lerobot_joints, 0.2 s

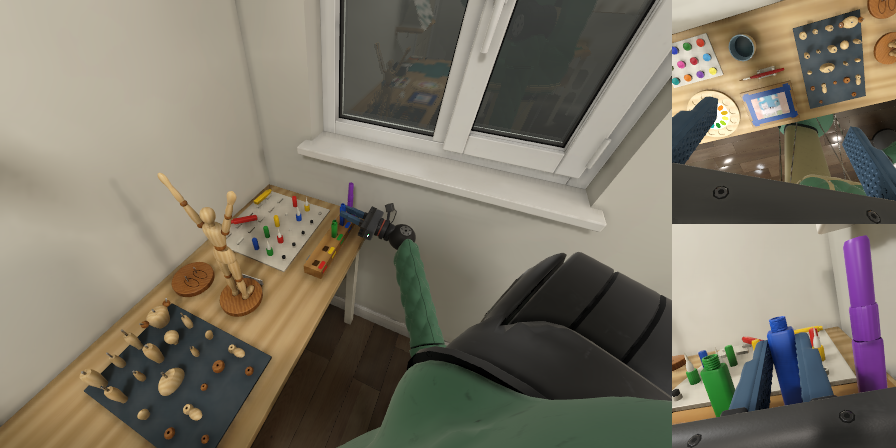R joints -1 8 34 100 103 -60 -82, 687 -509 877, 86 48 19, 48 -88 0, 21. L joints 144 61 -115 120 123 -99 56, 562 310 1411, 0 0 -100, 0 -100 0, 110. Torso joints 748. Base. Head -37 43. Camera 125 -48 1512, 58 -43 -69, -60 -80 0
{"right_j1.pos": -1.4, "right_j2.pos": 8.2, "right_j3.pos": 33.9, "right_j4.pos": 99.6, "right_j5.pos": 103.2, "right_j6.pos": -59.9, "right_j7.pos": -81.8, "right_grip.pos": 19, "left_j1.pos": 144.2, "left_j2.pos": 60.8, "left_j3.pos": -114.5, "left_j4.pos": 119.9, "left_j5.pos": 123.2, "left_j6.pos": -98.6, "left_j7.pos": 56.0, "left_grip.pos": 100, "t1.pos": 748.2, "forward.pos": 0.0, "left.pos": 0.0, "turn_left.pos": 0.0, "pan.pos": -36.6, "tilt.pos": 43.5}

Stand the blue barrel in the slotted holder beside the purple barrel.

{"right_j1.pos": -1.4, "right_j2.pos": 7.9, "right_j3.pos": 34.0, "right_j4.pos": 98.7, "right_j5.pos": 103.5, "right_j6.pos": -60.2, "right_j7.pos": -82.8, "right_grip.pos": 16, "left_j1.pos": 144.2, "left_j2.pos": 60.8, "left_j3.pos": -114.5, "left_j4.pos": 119.9, "left_j5.pos": 123.2, "left_j6.pos": -98.6, "left_j7.pos": 56.0, "left_grip.pos": 100, "t1.pos": 748.1, "forward.pos": 0.0, "left.pos": 0.0, "turn_left.pos": 0.0, "pan.pos": -36.6, "tilt.pos": 43.5}
